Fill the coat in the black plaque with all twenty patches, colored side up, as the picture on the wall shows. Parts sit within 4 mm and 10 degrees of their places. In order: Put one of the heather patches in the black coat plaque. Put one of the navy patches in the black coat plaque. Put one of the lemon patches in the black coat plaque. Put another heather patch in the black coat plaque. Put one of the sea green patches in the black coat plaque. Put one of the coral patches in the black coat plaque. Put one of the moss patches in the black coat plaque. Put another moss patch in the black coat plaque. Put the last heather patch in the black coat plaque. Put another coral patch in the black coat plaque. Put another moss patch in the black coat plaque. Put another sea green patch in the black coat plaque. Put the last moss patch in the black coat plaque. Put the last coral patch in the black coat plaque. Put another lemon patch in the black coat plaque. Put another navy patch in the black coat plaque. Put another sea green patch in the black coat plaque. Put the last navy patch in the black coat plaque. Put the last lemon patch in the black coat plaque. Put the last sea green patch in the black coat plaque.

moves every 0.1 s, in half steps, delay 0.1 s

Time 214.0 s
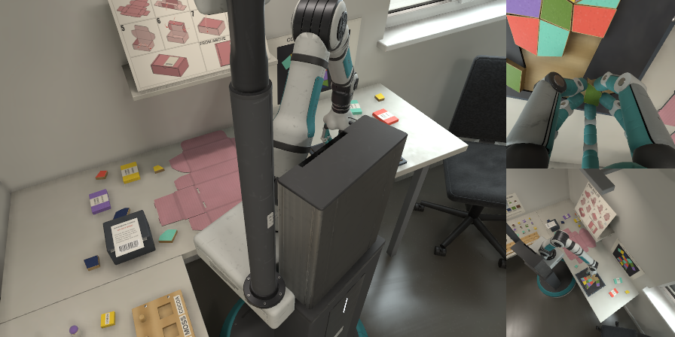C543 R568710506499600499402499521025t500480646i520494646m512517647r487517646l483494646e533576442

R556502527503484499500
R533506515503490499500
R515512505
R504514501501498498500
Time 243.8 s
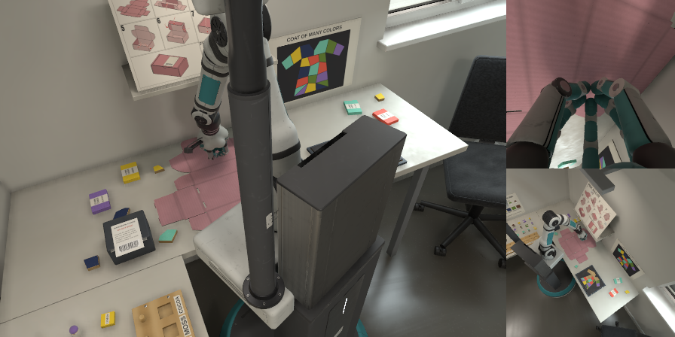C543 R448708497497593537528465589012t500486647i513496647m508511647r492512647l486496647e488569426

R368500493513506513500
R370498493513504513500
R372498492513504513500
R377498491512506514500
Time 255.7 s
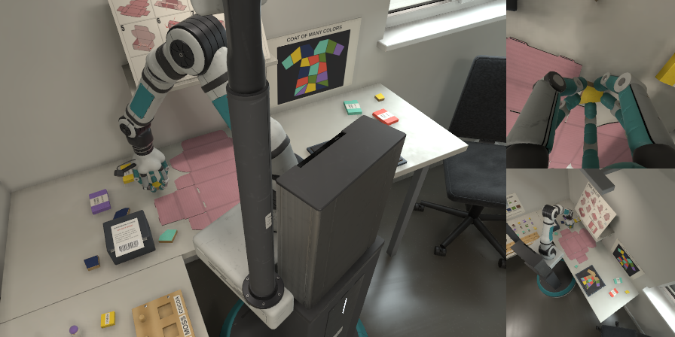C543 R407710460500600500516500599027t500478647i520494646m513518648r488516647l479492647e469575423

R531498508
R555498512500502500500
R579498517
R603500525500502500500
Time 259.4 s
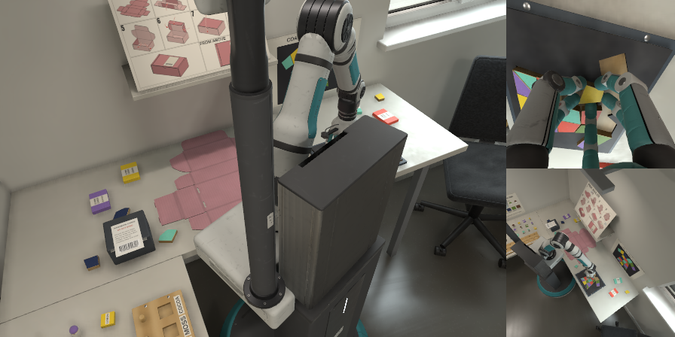C543 R568713498500600500530500595031t500477647i521493647m514520648r487518647l477492647e533575440

Rt500495500i505498500m503504499r496505500l495499500
Rm502503499l496499500
Rl498500500
Rr499501499
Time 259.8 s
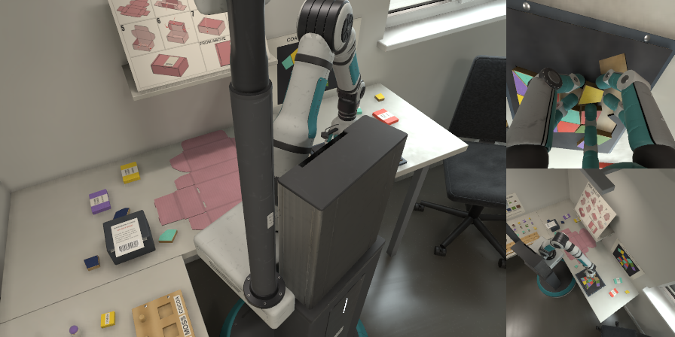C543 R568713498500600500530500595040t500472647i525492647m517523647r484522647l473491647e533575440

hold
Rm499499500
hold
Rt500501500
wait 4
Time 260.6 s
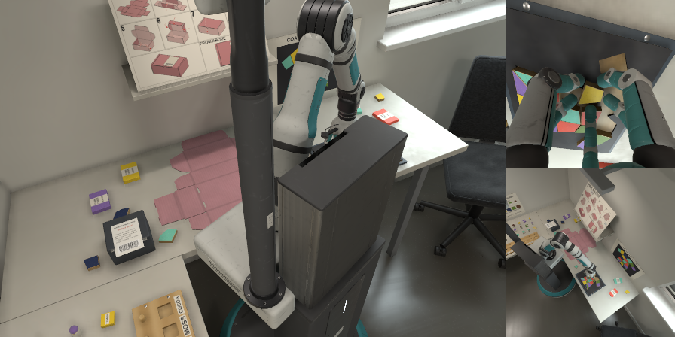C543 R568713498500600500530500595039t500473647i526492647m516522647r484523646l473491647e533575440

R499500497
R497500497
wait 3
R500496500
R500490500
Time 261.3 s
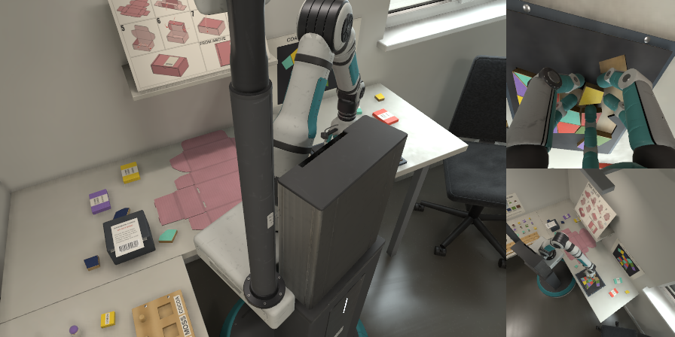C543 R567713498500600500530500595039t500473647i526492647m516522647r484523646l473491647e533575440

R499488497
R499486497
R498488499503496497500
R500488500506488494500
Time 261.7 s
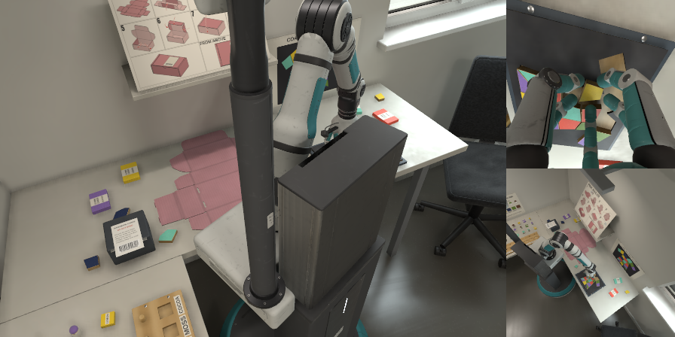C543 R567711498501600501529499596039t500473647i526492647m516522647r484523646l473491647e532574438

R498488499509480490500
R498490499515472486500
R500496500520462483500
R500500500521462482500
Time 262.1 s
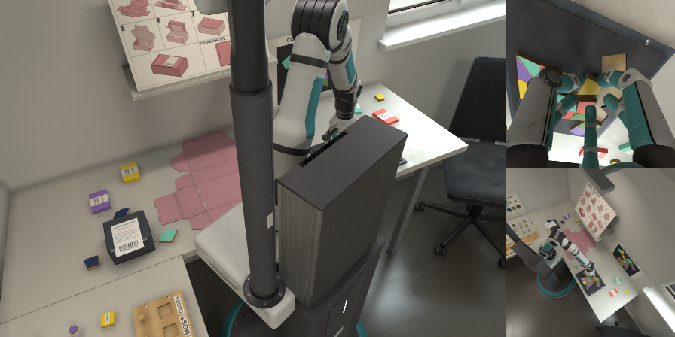C543 R568709499509599512508487599039t500473647i526492647m516522647r484523646l473491647e529571433

R500506500518466483500
R498508499512478489500
R498510499506490496500
R500510500
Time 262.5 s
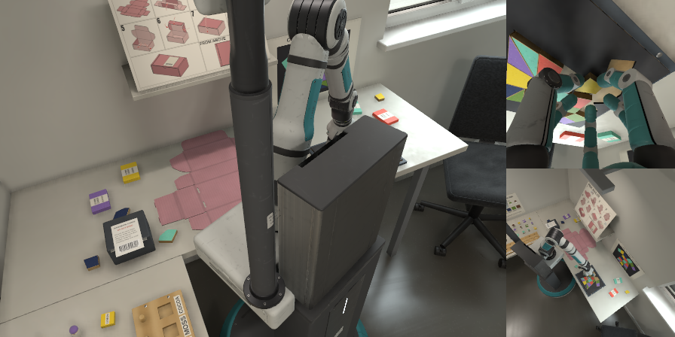C543 R568711499514596524489478597039t500473647i526492647m516522647r484523646l473491647e528570431

R501508503
R504502506
R508500507
R508498507
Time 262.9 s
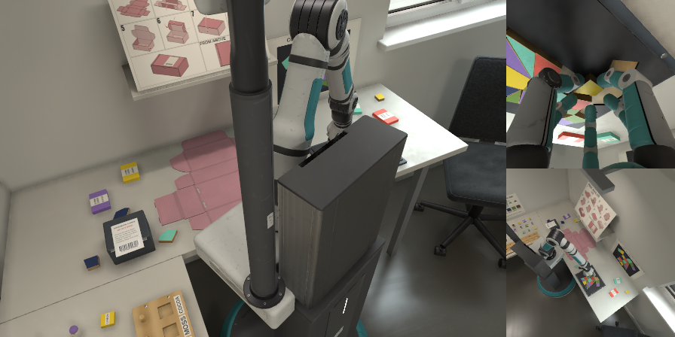C543 R569712500514596524489478597039t500473647i526492647m516522647r484523646l473491647e529571433

R508498507
R508498507
R508500507
R508500507
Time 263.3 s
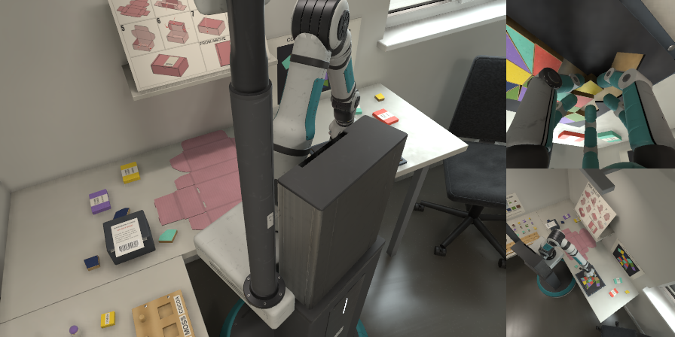C543 R571712502514596524489478597039t500473647i526492647m516522647r484523646l473491647e530571434

R508498507
R504498506
R503498505
hold
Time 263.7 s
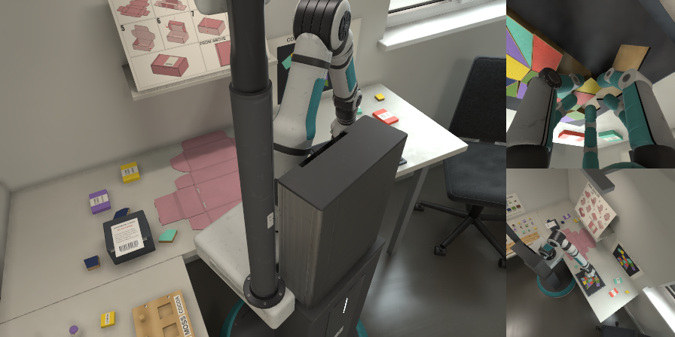C543 R572712504514596524489478597039t500473647i526492647m516522647r484523646l473491647e531572435

hold
R497498497
R496498494
hold
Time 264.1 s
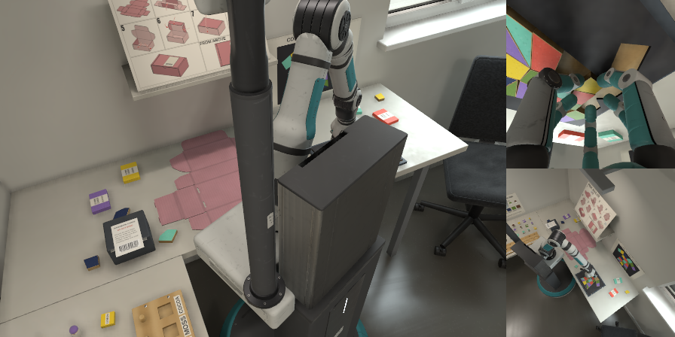C543 R572712503514596524489478597039t500473647i526492647m516522647r484523646l473491647e531572434

R499500497
R499500497
hold
R498496499
R500488500
R498480499t500503500i498500500m498498500l503501500
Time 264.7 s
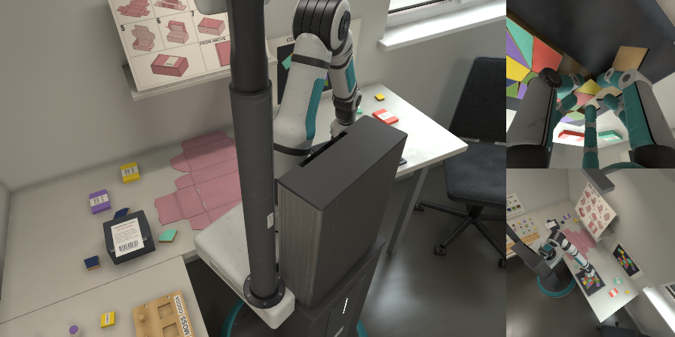C543 R571712503514596524489478597039t500473647i526492647m516522647r484523646l473491647e530571434

R486480498t500506500i495502500m496495500r503497501l506502500
R470486496500498500500t500509500i492503500m495493500r505494501l509503500
R442492496501494498500t500511499i490503500m494491499r506491500l511503499
R417498496501492498500t500506499i489503499m496495499r507490499l507502499
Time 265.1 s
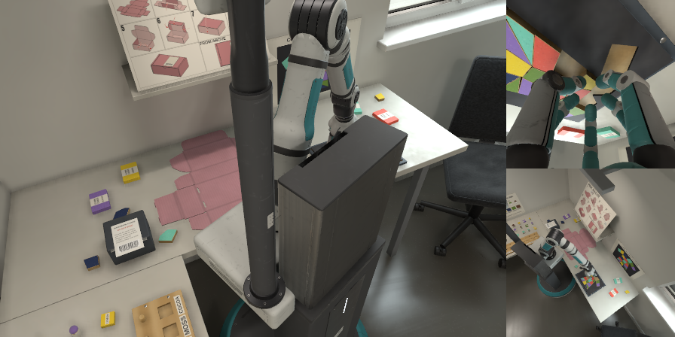C543 R567708503514596524488478597028t500480647i521493647m512517647r486519647l479493647e526569431

R391500492503490499500t500506499i494502499m496495499r504494499l506502499
R375500491503488497500t500504500i495502500m497496500r503495500l505502500
R366498492503488497500t500501500i498501499m499498499r501498499l503501499
R365498496503488497500t500502499i495502498m497496498r503496498l505502498
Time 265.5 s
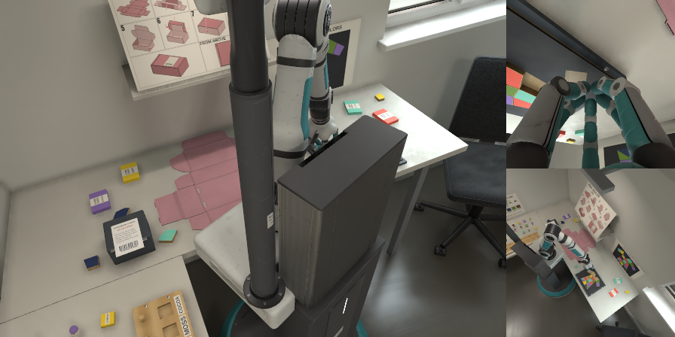C543 R543708501514595527480477595012t500487646i513496647m508511647r491512647l487496647e516566426

R365500496503488499500t500499500i499500500m500499500r501499500l501500500
R365502494503488499500t500503499i496501498m498497498r503496498l504501498
R366502490501488498500
R366502484501488498500m498497498
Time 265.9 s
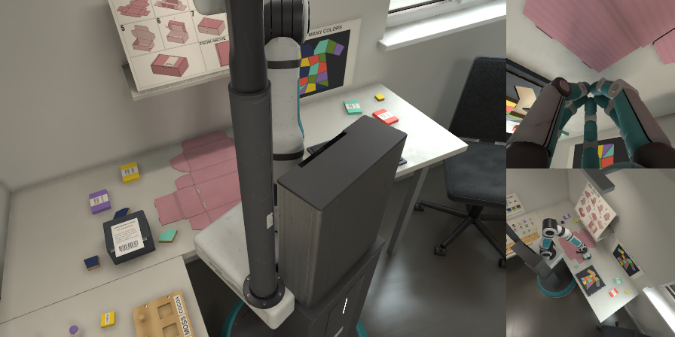C543 R514708500515594530471475592008t500488646i511496646m507510646r493510646l489496646e507565424

R367502476503488499500t500499500i501500500m501501501r500501500l499500500
R370500466503486497500t500502499i497501498m499498499r502497498l503501498
R376500455503486497500t500502499
R379500444501488498500i496501498r502497498
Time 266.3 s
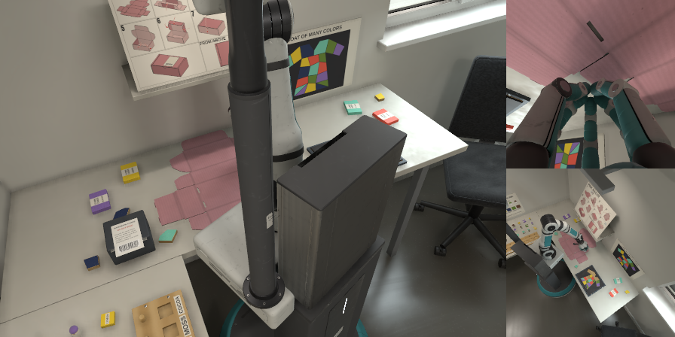C543 R486708494515593533461475589008t500488646i511496645m507510646r493509646l489496645e499565421

R385500433501488498500i497501499l503501499
R390500424501488498500
R394502419501488496500
R394500417501488496500
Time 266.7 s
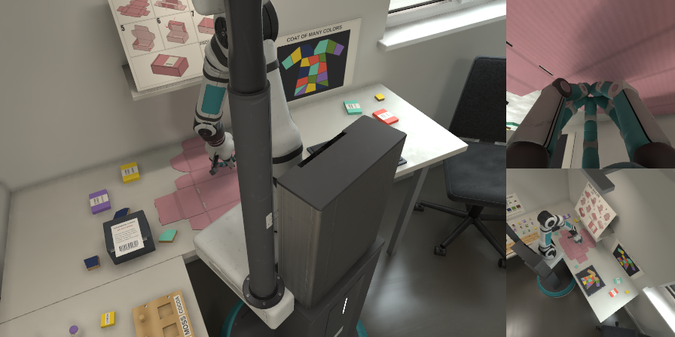C543 R461708480514592536453474585007t500488646i511496646m507509645r493509645l489496646e491566417

R394488417501488496500
R394474417501488496500
R393462421501488498500
R393454423501490496500
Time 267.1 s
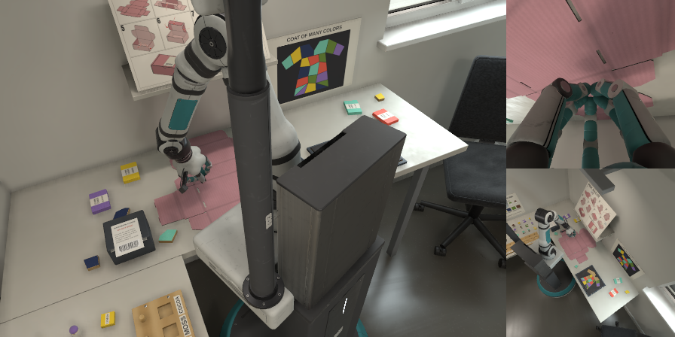C543 R438705462514591540445474579007t500488646i511496646m507509645r493509645l489496646e484566410

R389448426499490496500
R387450427499488496500
R386470429499488496500
R386490431502488494500
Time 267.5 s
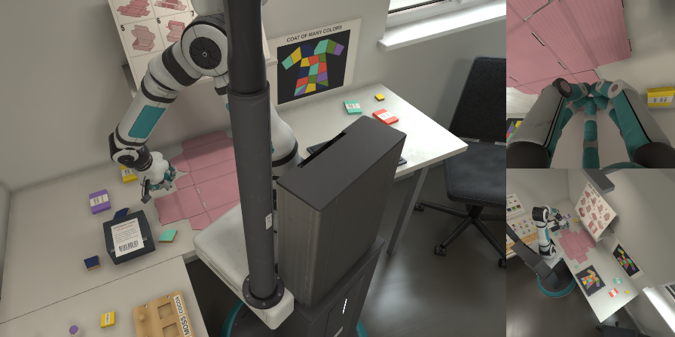C543 R414694446514590542437475574007t500488646i511496646m507509645r493509645l489496646e476569405

R388498432502488494500
R389500428501488496500
R395500422501490496500
R401498415501490496500
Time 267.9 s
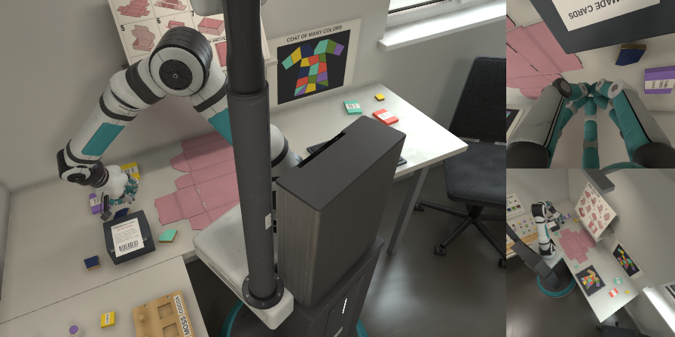C543 R389694430514588544430477568007t500488646i511496646m507509645r493509645l489496646e459578400

R415498405501488496500
R433500396501488496500
R461514399501490496500
R484532413501492496500
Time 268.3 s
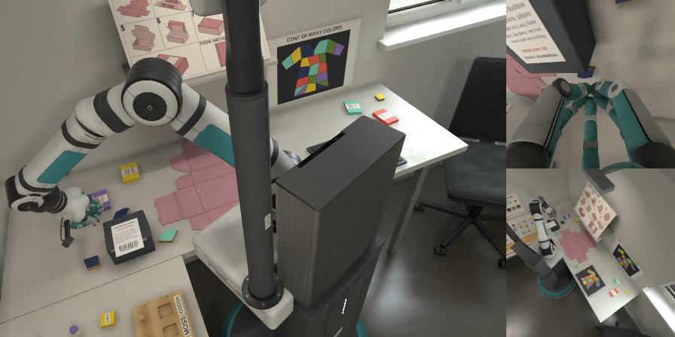C543 R371695409514587547424479562007t500488646i511496646m507509645r493509645l489496646e448587390

R499544439501494498500
R505548464500496500500
R505550485
R504550495
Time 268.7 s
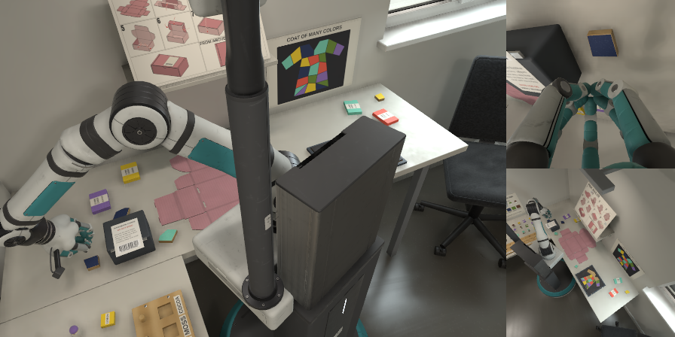C543 R371705397514586548422480559007t500488646i511496646m507509645r493509645l489496646e444593385

R502534501
R504514501
R504502501
hold
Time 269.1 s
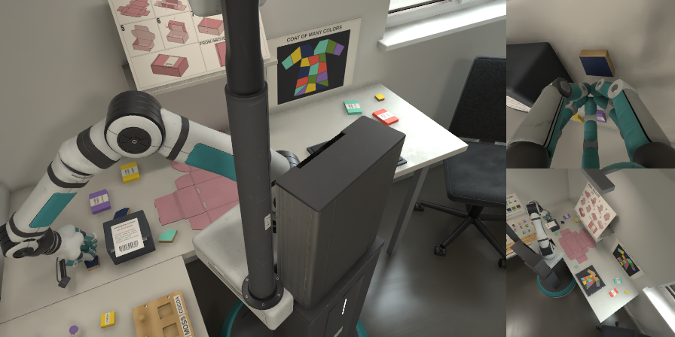C543 R371711397514587548422480559007t500488646i511496646m507509645r493509645l489496646e442595385

hold
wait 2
R504496501
hold
hold
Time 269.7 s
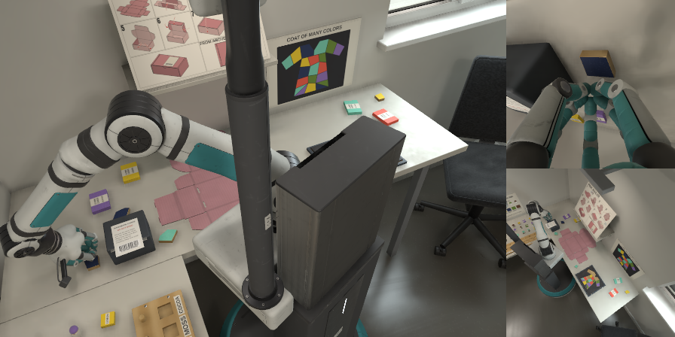C543 R371711397514587548422480559007t500488646i511496646m507509645r493509645l489496646e442595385

R504498499
hold
R502498501
R501504511
R498510520
R498516518
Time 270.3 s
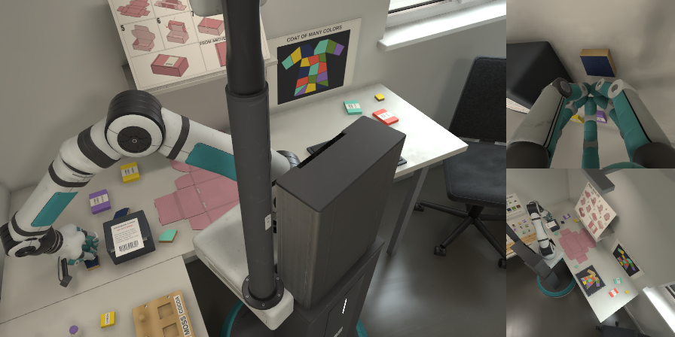C543 R371712400514587548422480559007t500488646i511496646m507509645r493509645l489496646e442595386

R499520508
R501518503
R502512501
R505506497
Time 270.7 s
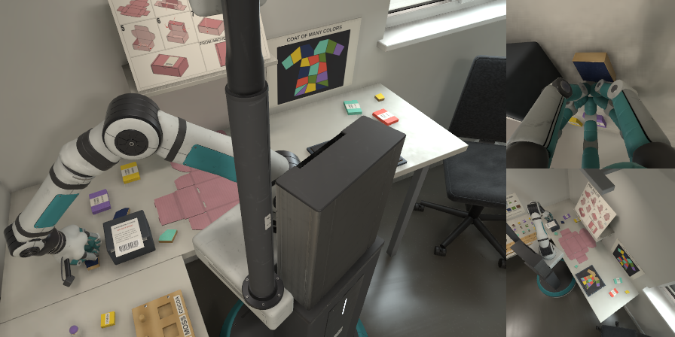C543 R370716401513587548422480559007t500488646i509497645m507510645r493509645l489496646e440597386

R507504492
R507504484502504501500
R510504476503512505500
R512504468506526515500m499497499
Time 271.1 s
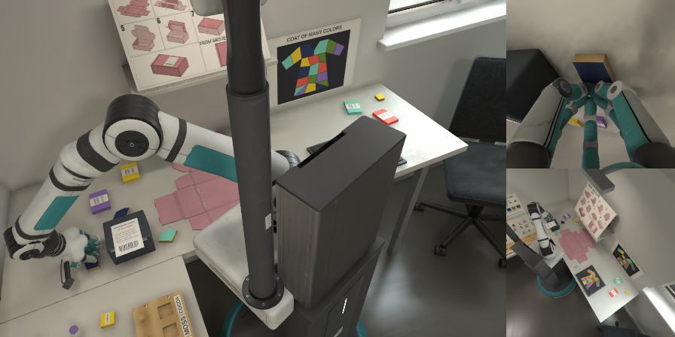C543 R371716398514587548425478562007t500489646i508498644m507510645r493509645l489496646e440597384

R512502464508538521500
R509504465506538521500
R505504470505532516500
R505504478505524512500
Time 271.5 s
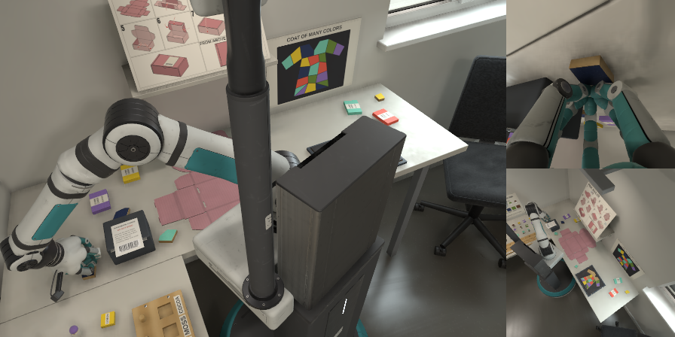C543 R372716391513587548447466577007t500490645i509498645m507511646r493509645l489497646e441597381

R504502489504514508500
R503496499500502500500
R504486506499492496500
R504468508
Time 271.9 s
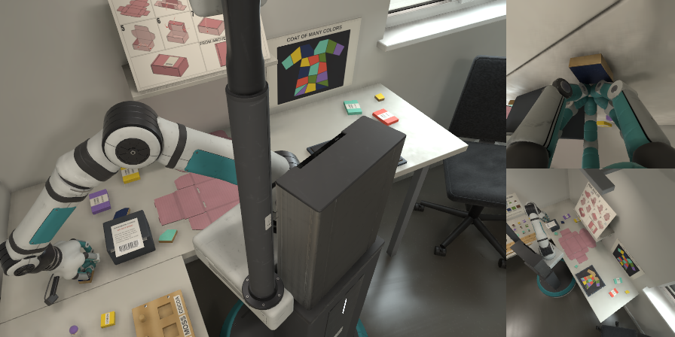C543 R373715390514586548449464579008t500488646i510497645m507510646r493509645l489496646e441597381

R503458503
R503470499r502497499
hold
hold
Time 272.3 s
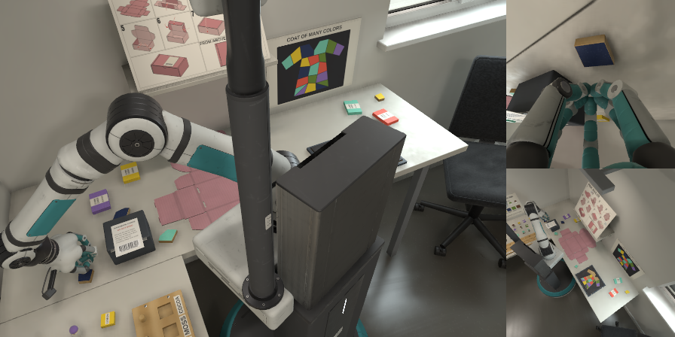C543 R373709390514586548449464578008t500488646i510497645m507510646r494509646l489496646e444594381

hold
R502474501
R502452501t500496500i504498500m501502499r498503499l497499499
R502450501499504504500t500485501i515495502m508511501r491512501l486496501
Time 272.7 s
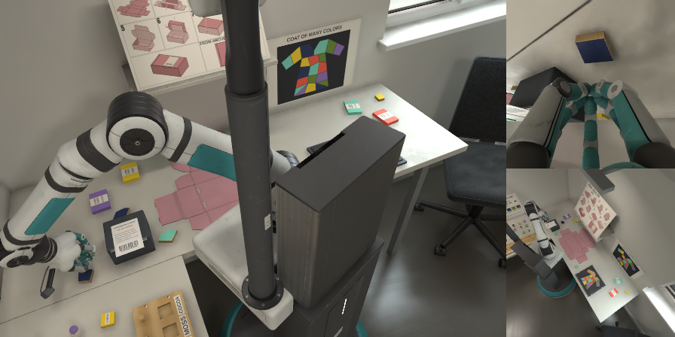C543 R373705390514586548449464578008t500488646i510497645m508510646r494509646l489496646e445592382

R503464499498512508500t500482501i521493502m512516501r487518501l480494501
R501480496495524515500t500482500i519494501m511515501r488516501l481494501
R502492494493536521500t500490500
R502498494489546526500t500495500
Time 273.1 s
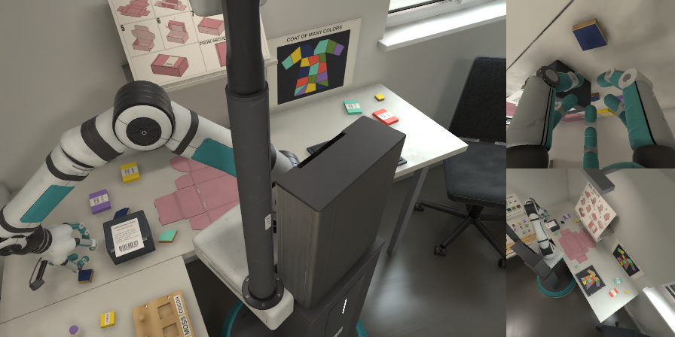C543 R372700389512589543466463586048t500468646i530490646m519526647r481526646l470490646e448589383

R501498492488556530500
R501496492486562529500
R501498490485562527500
R501498492486562525500
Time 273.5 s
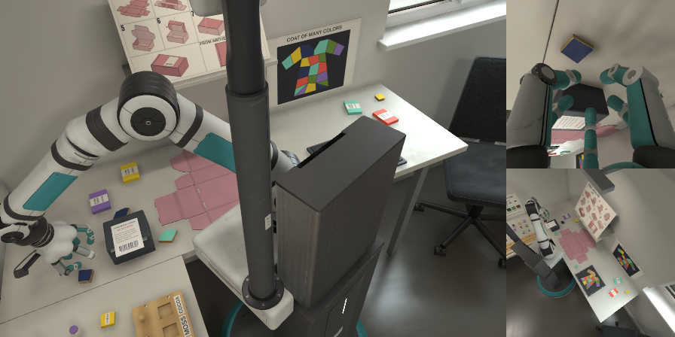C543 R372700387509595530514469594052t500466647i532490646m520527647r480527646l467489646e451585387

R501498492486564523500
R501496490485566520500
R501496490484566518500
R501498492482564515500
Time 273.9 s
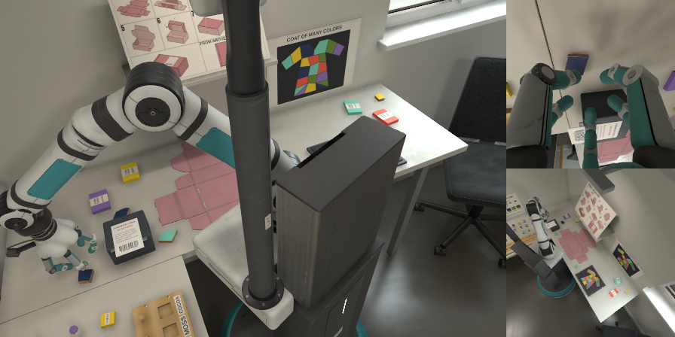C543 R372700384505599516561485578052t500466647i532490646m520527647r480527646l467489646e453583389

R501498492483562513500
R502498494484556510500
R502502494487544506500
R502518494490530505500
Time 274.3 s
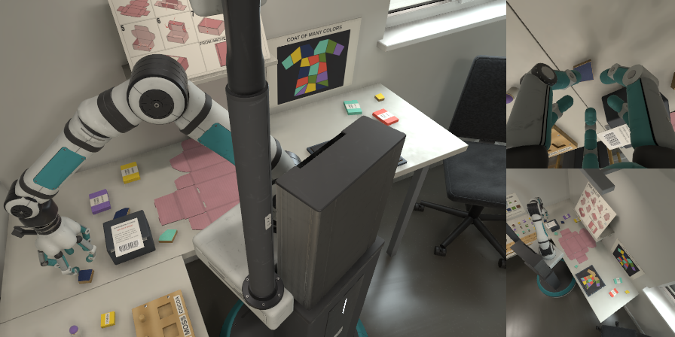C543 R371701382501600503588498547052t500466647i532490646m520527647r480527646l467489646e455581392

R503538497495518503500
R502550501497508501500
R502548501
R504528501
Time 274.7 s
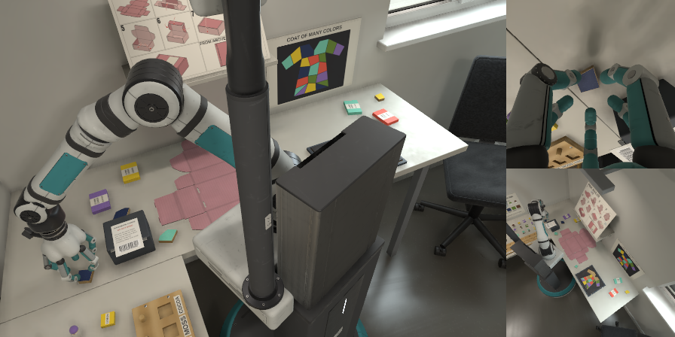C543 R371710382500600500592500540052t500466647i532490646m520527647r480527646l467489646e451584392

hold
R502498501
hold
hold
hold
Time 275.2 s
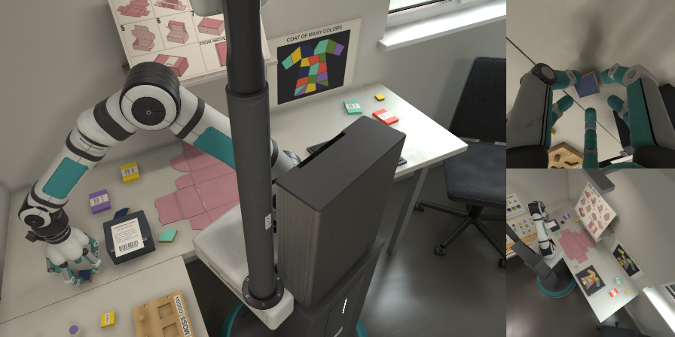C543 R371712382500600500592500540052t500466647i532490646m520527647r480527646l467489646e450585392

R503512497
R502528494
R503530497
R503522499
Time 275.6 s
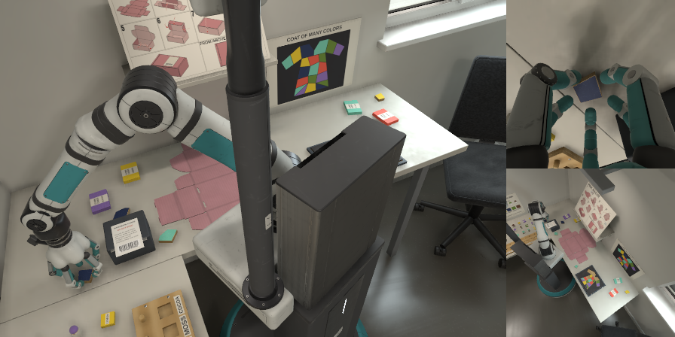C543 R371716381500600500592500540052t500466647i532490646m520527647r480527646l467489646e448587391

hold
R502502501
Rt500502500i499500500m499499500r501499500l501500500
Rt500505500i496501500m497496500r502497500l504501500
Rt500505500
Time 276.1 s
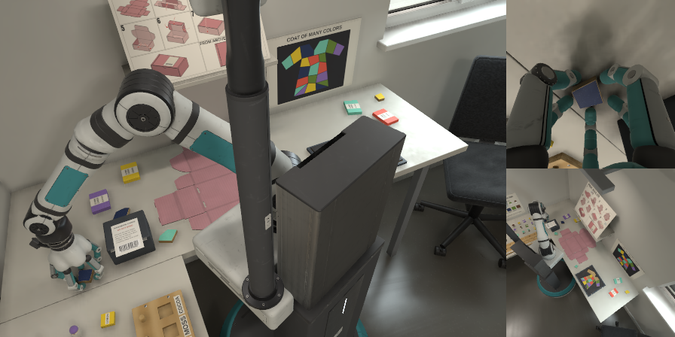C543 R371718381500600500592500540050t500467647i532490646m520527647r480527646l468489646e447588391

Rt500505500i496502500m497496500r502497500l504502500
Rt500505500i496502500m497496500r503497500l504502500
Rt500505500i496502500m497496500r502497500l504501500
Rt500505500i496501500m497496500r502497500l504501500
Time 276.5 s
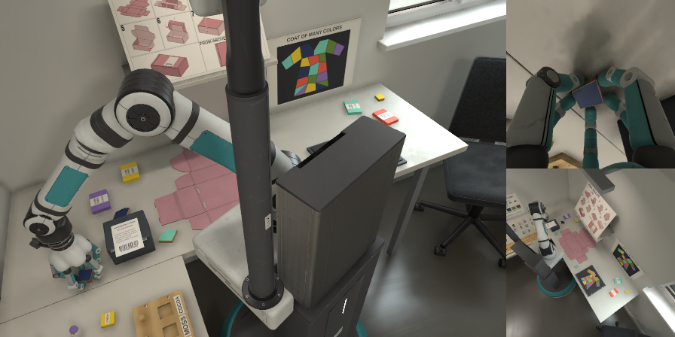C543 R371718381500600500592500540039t500474647i527492646m516522647r483524646l472491646e447588391

Rt500501500i495501500m499499500r502496500l500499500
Ri500499500
Rt500504498i496500498m497496498r502498499l504501498
R504496499t500506498i495501498m496495498r503498498l507503498
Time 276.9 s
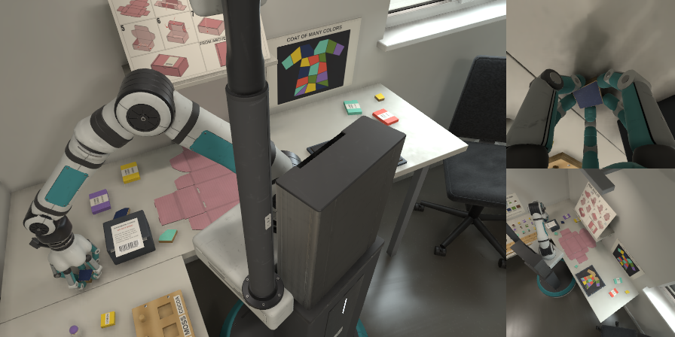C543 R371718381500600500592500540036t500475647i526492647m515521647r484521647l472491647e447588391

R504486499i495501498r502498498
R502474501t500504498r502497498l506502498
R502462501r502496498
R500456500
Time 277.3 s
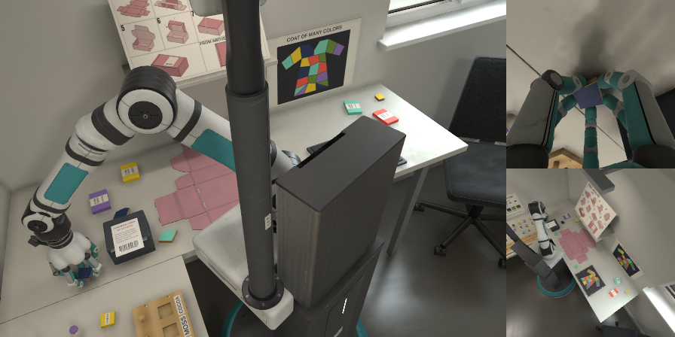C543 R371713381500600500592500540035t500476647i525493647m515520647r484522646l473492647e450586392

R502470501
hold
hold
hold
R495498509
